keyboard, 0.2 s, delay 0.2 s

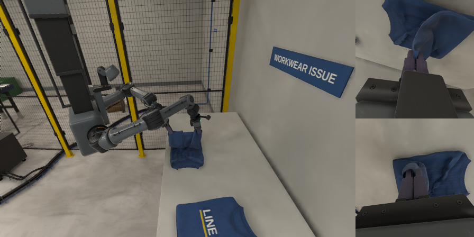R 126 703 1034, 23 95 20, -1 21 -98, 6. L -81 704 1039, 43 89 -15, 1 16 99, 7. Base. Camera 1713, -2 49 87, 100 5 0

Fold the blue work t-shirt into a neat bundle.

R> f19 s15 i3 x1 L> f19 s15 i1 x2
